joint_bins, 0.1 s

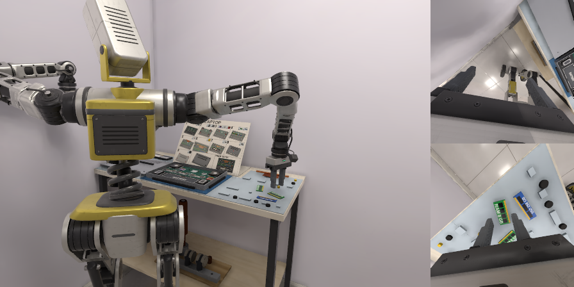R joints 64 128 -104 110 95 -52 132, 102 -571 54, 0 0 -100, -44 90 0, 40. L joints 131 65 -112 114 -68 98 -133, 371 290 294, 0 0 -100, 0 -100 0, 110. Torso joints 366. Base. Camera -823 -120 427, 96 -19 -20, -19 -98 3

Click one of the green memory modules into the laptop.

128 126 125 127 127 130 128 93 128 128 128 128 128 128 128 255 128 128 128 128
